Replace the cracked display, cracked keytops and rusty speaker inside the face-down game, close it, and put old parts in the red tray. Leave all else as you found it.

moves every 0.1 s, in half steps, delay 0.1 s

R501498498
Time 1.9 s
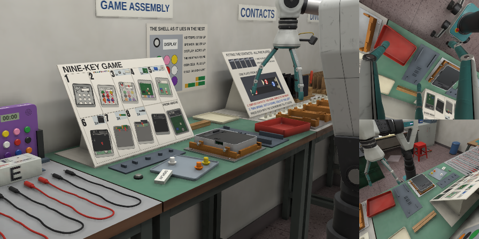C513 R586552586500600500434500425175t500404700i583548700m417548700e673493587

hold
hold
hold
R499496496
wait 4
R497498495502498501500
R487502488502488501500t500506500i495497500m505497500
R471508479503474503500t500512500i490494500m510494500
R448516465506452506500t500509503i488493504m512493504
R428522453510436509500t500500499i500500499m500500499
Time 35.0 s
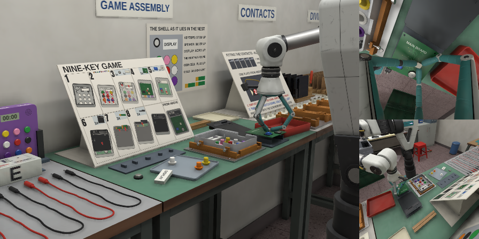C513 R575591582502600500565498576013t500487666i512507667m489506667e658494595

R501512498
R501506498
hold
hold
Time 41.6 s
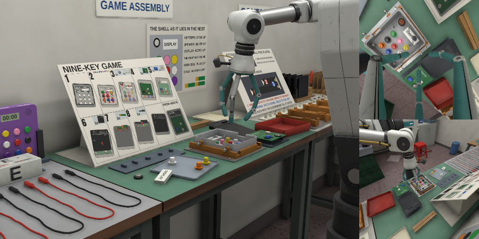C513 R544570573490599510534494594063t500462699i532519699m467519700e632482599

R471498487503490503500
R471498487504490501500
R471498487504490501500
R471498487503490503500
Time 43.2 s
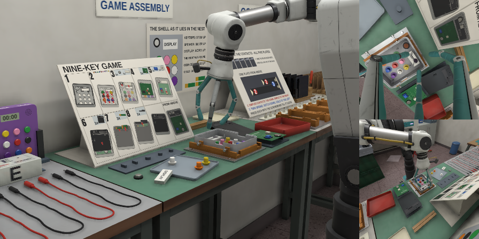C513 R525573568485598514520489598063t500462699i532519699m467519700e612480598

hold
R501512496
R501528498499498502500
R501540498
R501542498
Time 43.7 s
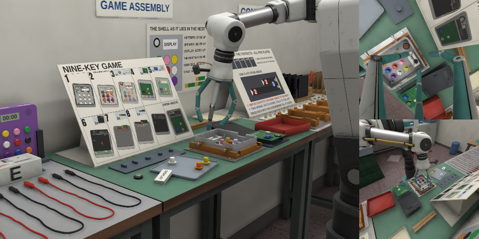C513 R525576568484598513519490598063t500462699i532519699m467519700e612482599

R501536498
R499528496
R499516498
R501508496
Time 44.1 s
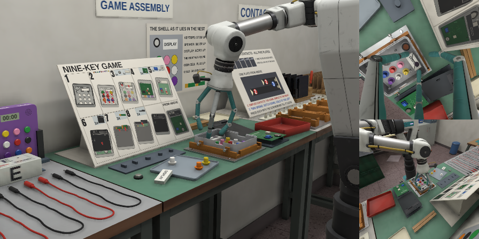C513 R525582568484598513519490598063t500462699i532519699m467518699e611485599

Rm499501500
hold
Rt500505500i496498500m499501500
Rt500510500
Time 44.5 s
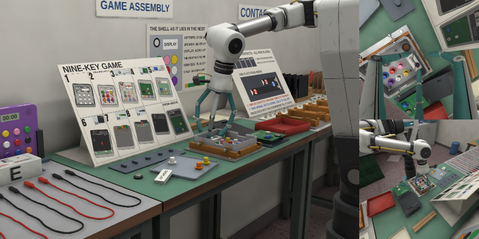C513 R525582567484598513519490598062t500462699i532519699m468518699e611485599

Rt500505500i496498500
Rt500505500i496498500m499500501
Rt500499500i496498500
Rt500503499m503498500
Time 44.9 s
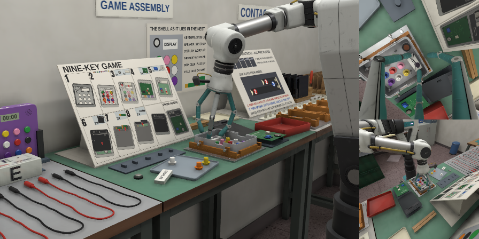C513 R525582567484598513519490598054t500468700i527516699m468519699e611485599

Rt500507498i493496498m508495498
hold
hold
Rm508494499
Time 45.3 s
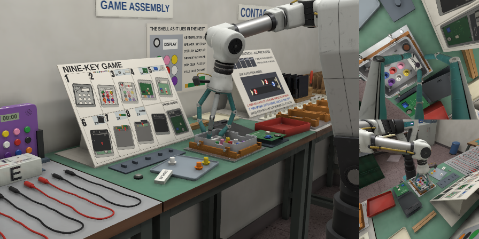C513 R525583567484598513519490598048t500469699i520512698m469519699e611485599

R502500499t500507499
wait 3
R502500499
hold
hold
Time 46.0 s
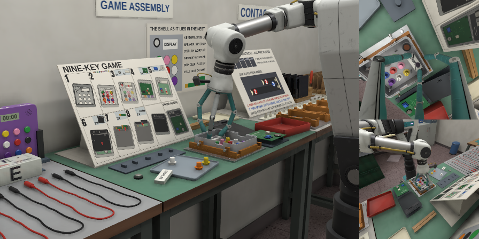C513 R525583567484598513519490598048t500469699i520512697m469520699e611485599

hold
R501498498
R501494498
R501486498
R502476499
R508456502
R516442509500502500500e534476500
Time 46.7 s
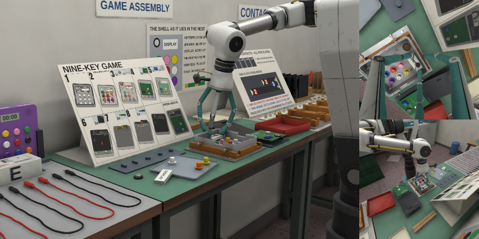C513 R525580567484598513519490598047t500469699i520512697m470521699e611485599

R544438526500504500500e570478502
R574446545500506500500e606488503
R600464562500506500500e635502501
R613480570500506500500
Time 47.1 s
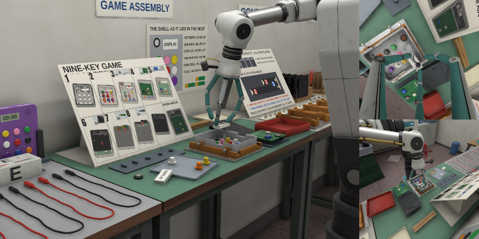C513 R533571573484598514521490597047t500469699i520512697m470521699e621481599

R616492571501506498500
R616496573501506498500
R618498571501506498500e648540466
R618500573501506498500
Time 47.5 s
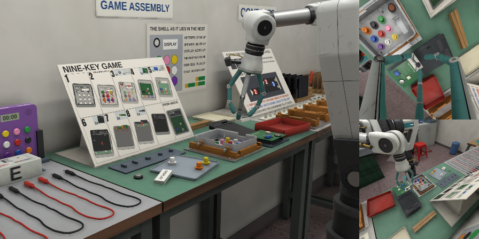C513 R555570587484598514525490596047t500470699i520512697m470521699e652487596

R618498573501506498500
R618500573501506498500
R616498573501506498500
R616498573502506499500
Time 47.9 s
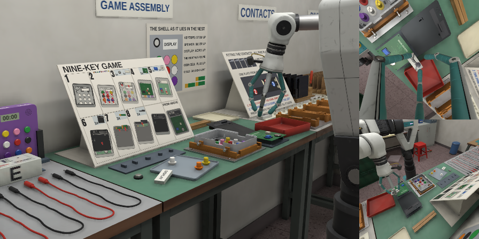C513 R575570600485598514528490596047t500470699i520512697m470521699e675495587

R616502573502506499500
R613514570501506498500
R593538558
R569560542e544530457
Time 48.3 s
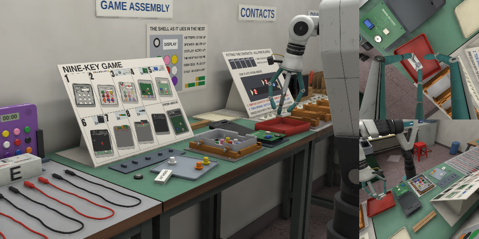C513 R592571610485598515531490595047t500470699i520512697m470521699e687501578

R541566525e525526474
R521558513e515518486
R509544505502502501500e506506494
R502532499
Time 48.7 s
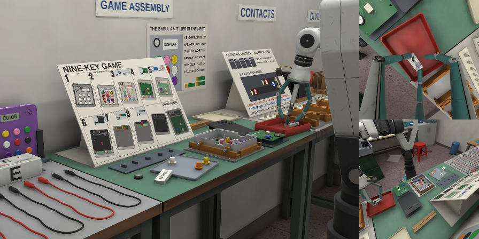C513 R599582615486598515531490595047t500470699i520512697m470521699e692506573

R501520496t500503499i503502501m504494499
Rt500496500i509505502m500497500
Rt500492500i513507502m497498500
Rt500492501m496499501
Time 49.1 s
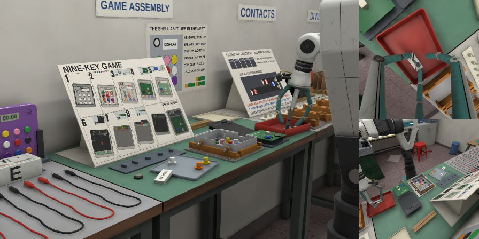C513 R600586615486598516532490594055t500466699i528516699m471519699e693505572

Rm495500500
Rt500499500m495500501
Rm494500501
hold
